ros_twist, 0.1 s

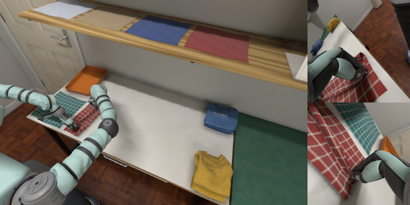R 633 7 821, 13 -13 -98, 3 99 -13, 0, tips 13 32 105, 18 41 105, 3 40 106. L 430 35 822, 0 0 -100, 1 100 0, 0, tips 10 -37 103, 18 -41 105, 2 -43 106. Base. Camera 119 -574 1641, 64 22 -74, 37 -93 5

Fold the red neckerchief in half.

right_twist: {linear: {x: 0.004, y: 0.014, z: -0.011}, angular: {x: 0.00, y: 0.00, z: 0.00}}
right_gripper: {position: 0.000}
right_thumb: {thumb_x: 0.000, thumb_y: 0.000, thumb_z: 0.000}
right_index: {index_x: 0.000, index_y: 0.000, index_z: 0.000}
right_middle: {middle_x: 0.000, middle_y: 0.000, middle_z: 0.000}
left_twist: {linear: {x: 0.004, y: 0.044, z: -0.009}, angular: {x: 0.00, y: 0.00, z: 0.00}}
left_gripper: {position: 0.000}
left_thumb: {thumb_x: 0.000, thumb_y: 0.000, thumb_z: 0.000}
left_index: {index_x: 0.000, index_y: 0.000, index_z: 0.000}
left_middle: {middle_x: 0.000, middle_y: 0.000, middle_z: 0.000}
cmd_vel: {linear: {x: 0.000, y: 0.000}, angular: {z: 0.00}}
